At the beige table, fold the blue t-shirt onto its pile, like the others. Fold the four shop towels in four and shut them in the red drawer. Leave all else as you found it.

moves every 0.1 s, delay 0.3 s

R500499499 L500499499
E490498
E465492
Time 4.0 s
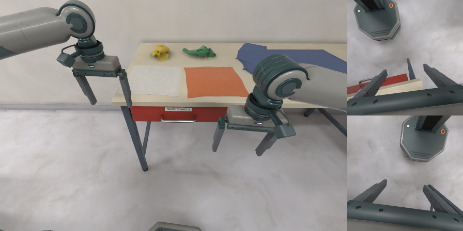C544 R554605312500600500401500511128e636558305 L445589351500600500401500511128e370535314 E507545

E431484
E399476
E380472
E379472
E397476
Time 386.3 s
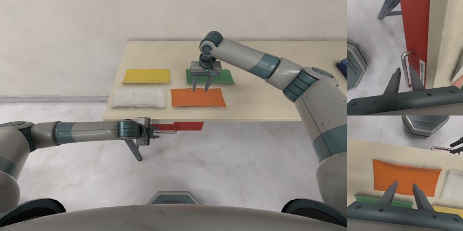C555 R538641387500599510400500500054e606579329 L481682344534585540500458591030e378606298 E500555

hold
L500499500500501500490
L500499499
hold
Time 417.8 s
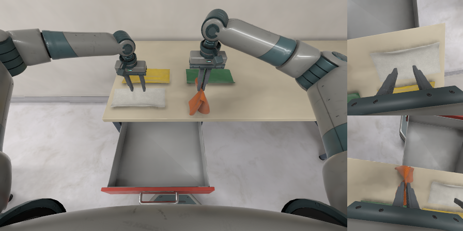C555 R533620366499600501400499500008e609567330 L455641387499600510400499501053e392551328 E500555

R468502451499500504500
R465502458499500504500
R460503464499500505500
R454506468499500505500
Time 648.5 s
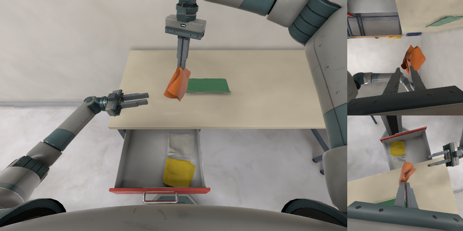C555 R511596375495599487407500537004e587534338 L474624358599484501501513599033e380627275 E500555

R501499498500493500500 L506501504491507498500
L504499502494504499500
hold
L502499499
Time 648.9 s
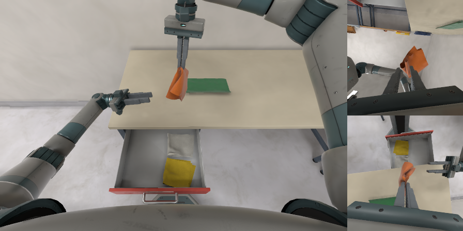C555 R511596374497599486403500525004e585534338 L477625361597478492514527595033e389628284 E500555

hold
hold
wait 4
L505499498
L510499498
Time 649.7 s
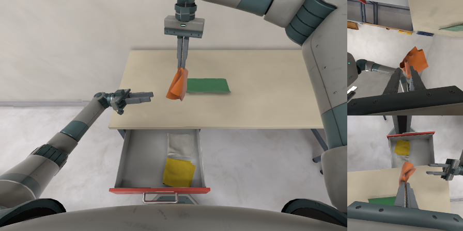C555 R511596374497599486403500522004e585534338 L477625362597477490517531594033e391628286 E500555

L519499497
L526499497500500501500
L531499496
L533498496
L533498496
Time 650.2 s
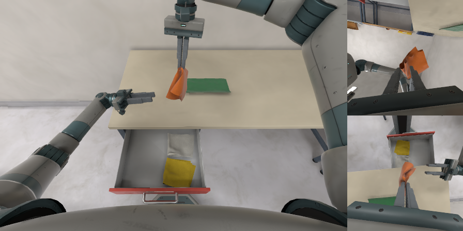C555 R511596374497599486403500522004e585534338 L480625361597477490517531594033e392629286 E500555

L533497496500500500497e514504506
L533495496
L531493495
L527492496
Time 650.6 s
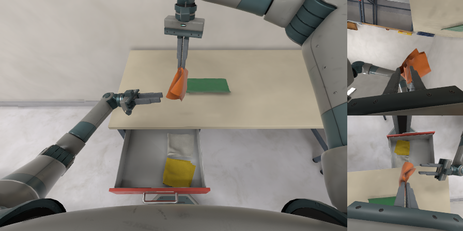C555 R511596374497599486403500522004e585534338 L490625361597478490516531594033e396631287 E500555

L521493496
L514495497
hold
hold
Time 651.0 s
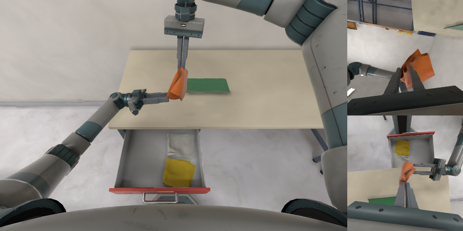C555 R511596374497599486403500522004e585534338 L499624360597478490517531594030e400632288 E500555

L501499499500500500470
hold
hold
hold
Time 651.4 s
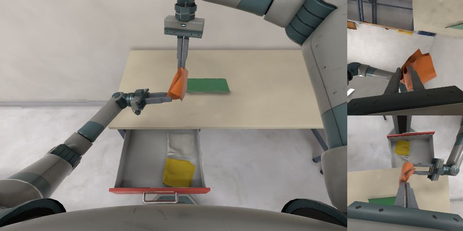C555 R511596374497599486403500522004e585534338 L502623359597478490517531594030e401633288 E500555

hold
hold
hold
hold
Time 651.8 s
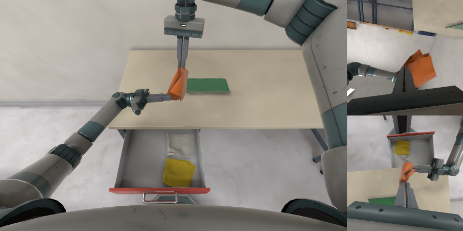C555 R511596374497599486403500522004e585534338 L502623359597478490517531594003e401633288 E500555

hold
hold
hold
hold
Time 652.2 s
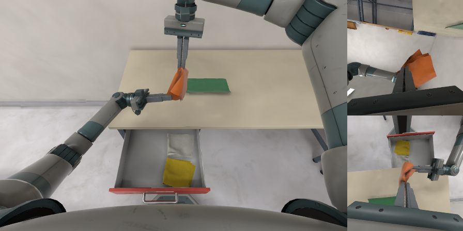C555 R511596374497599486403500522004e585534338 L502623359597478490517531594003e401633288 E500555

hold
R500499498500502500500 L500499500501499501500
R500499496500505500500 L500499502503499501500
R500498494500510501500 L499498506506498502500
R500497493500515501500 L499497509508497502500
R501497491499519501500 L499496512511496503500
R501497489499522501500 L499495513513495504500
R501497488498523501500 L499494514515494504500
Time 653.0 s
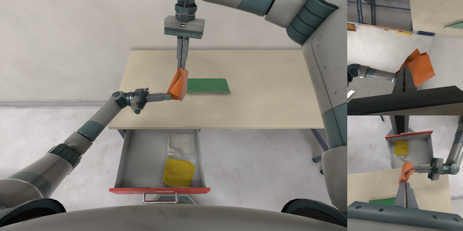C555 R511596374496599486404500528004e585534338 L501623360597479491515528595003e401632288 E500555

R500497488499524501500 L499494514516494504500
R500497487498523501500 L499493513517495504500e499492510
R500497487499522501500 L499493512518496504500
R501498487498521501500 L499493511519497505500
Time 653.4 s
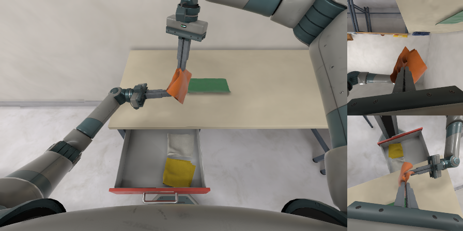C555 R511595371492599487413500549004e589534337 L501622365598484493510516598003e401631290 E500555

R501498486498520501500e511495496 L500493510519497505500
R501499486498519502500e512497496 L500492509520498505500
R501499484498518502500 L501491508521498505500
R501499484498517503500 L501490507522498506500
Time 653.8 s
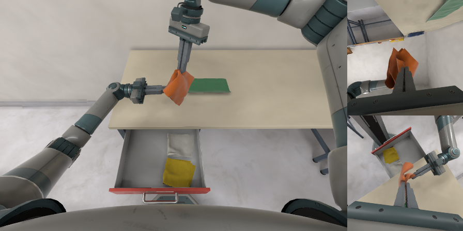C555 R511595367488599488427500568004e593534336 L500620369599489495505497600003e401629293 E500555

R502498484498516504500 L501489507523498507500
R502498484497516505495 L501488507524499508500
R502499483497515505500 L501488506524499508500
R502499484497515506500 L501488505524500509500
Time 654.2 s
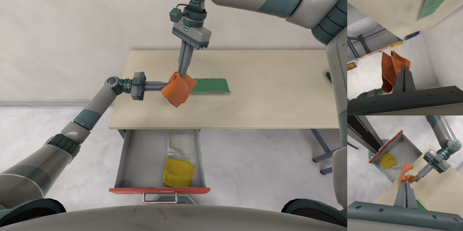C555 R511595363484598488441500581004e598533334 L500618372600496495504476597003e400627296 E500555

R502499484497514506500 L501487505523500509500e493484512
R502499485497513506500 L501486504523500510500
R502499486497512506500 L501487503522500510500
R502499488497510507500 L501486503522500511500
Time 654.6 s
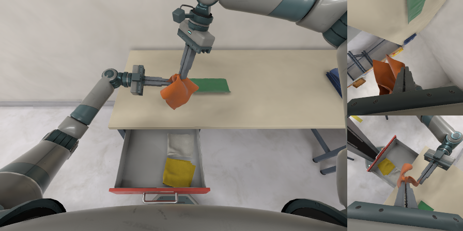C555 R511595359477597489455500589003e604534332 L500614374600506496506453588003e399624299 E500555

R502499490497509507500 L501486503521500511500
R503501491497508507500 L501485502520500512500
R503502492497508507500 L500485502519501513500
R503504493498508508500 L500484501518501515500
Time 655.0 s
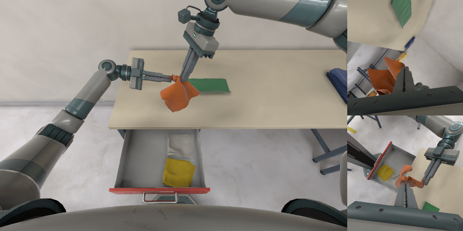C555 R512595355469595489466500594003e610535330 L501611375598518499512434575003e396619302 E500555

R503506493498507508500 L500483501517502516500
R504508494498507509500 L500482501517502517500
R505509494498506509500 L500482501516502518500
R505509496498505509500 L500483500515502518500
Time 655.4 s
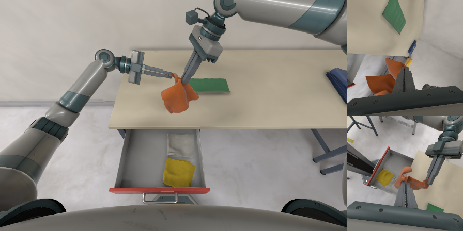C555 R513596353461592490474500597003e616538327 L501606376595531503523423560003e393613305 E500555

R504509497499504508500 L500484500513502516500
R503507497499502506500 L500487499510502513500
R502505498500501504525 L500490499507502510500
R500502498500501503500 L499494499504501506500
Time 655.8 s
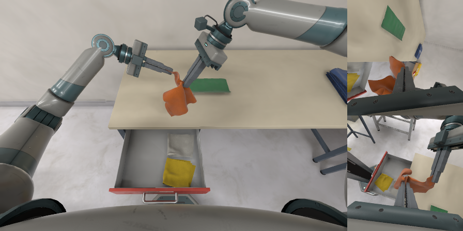C555 R514599352452587490480500598003e623544324 L501601377588547508539420546003e391603311 E500555

R500501499
hold
L500498499
R502497498500500501500 L500497499501499502500
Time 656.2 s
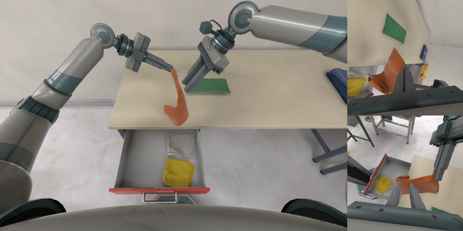C555 R514600351448585491482500598028e626547321 L501599377583556510548422540003e390597315 E500555

R503494498500500502500 L500496498501498504500
R507490497499501504500 L499493498501496509500
R510486497499502506504 L498491497501494512500
R514483497499503508500 L497489497502493517500e503466518
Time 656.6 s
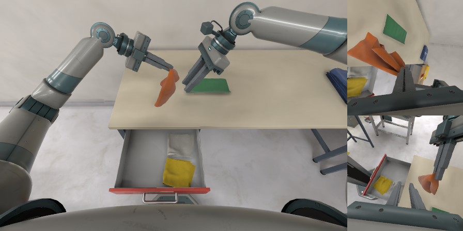C555 R515600351447585491482500598028e627548321 L501598377582556511549422540003e391596315 E500555

R517481497499503509503 L497488497503493520500
R519482497498503510500 L496487497503493522500
R521484498498503511500 L496486497504493523500
R522487498498503511500e525509476 L495487497504494524500
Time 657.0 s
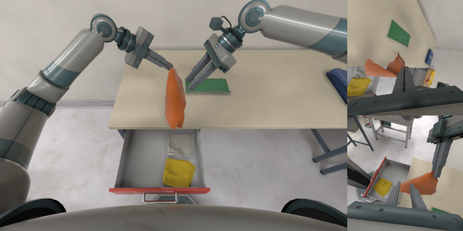C555 R518596351442581491484500599034e631548318 L500596376573566516556428542003e391590318 E500555

R523491499499503511504 L495487497504496524500
R524494499499503511500 L495488497504498524500
R525497501499504511500 L495488496504499524500
R526499502499504511500 L494489496505500524500
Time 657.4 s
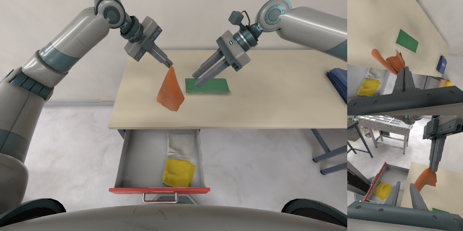C555 R524592351433574492488500599038e639551311 L499592376554581523569442543003e394577325 E500555

R527501504499504511503 L494489496505500524500
R528502506500504511500 L494490496505501524500
R529503508500504511500 L494490496504501525500e532456514
R530505510500504511500 L494490495504502525500e530449511
